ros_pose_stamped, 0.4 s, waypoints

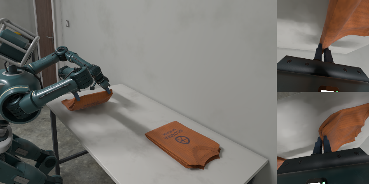R 360 12 929, 35 16 -92, -21 97 8, 7. L 589 64 930, 55 19 -82, -20 98 10, 8. Base. Camera 85 -1238 1491, 46 81 -37, 88 -47 8
right_pose: {position: {x: 0.3601, y: 0.0120, z: 0.9293}, orientation: {x: -0.098, y: 0.976, z: 0.062, w: 0.185}}
right_gripper: {position: 0.0069}
left_pose: {position: {x: 0.5893, y: 0.0640, z: 0.9298}, orientation: {x: -0.081, y: 0.949, z: 0.076, w: 0.294}}
left_gripper: {position: 0.0080}
base: {forward: 0.0000, left: 0.0000, turn_left: 0.000}

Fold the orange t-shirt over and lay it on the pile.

right_pose: {position: {x: 0.3587, y: 0.0214, z: 0.9673}, orientation: {x: -0.105, y: 0.977, z: 0.027, w: 0.186}}
right_gripper: {position: 0.0055}
left_pose: {position: {x: 0.5890, y: 0.0731, z: 0.9667}, orientation: {x: -0.091, y: 0.949, z: 0.046, w: 0.297}}
left_gripper: {position: 0.0042}
base: {forward: 0.0000, left: 0.0002, turn_left: 0.000}
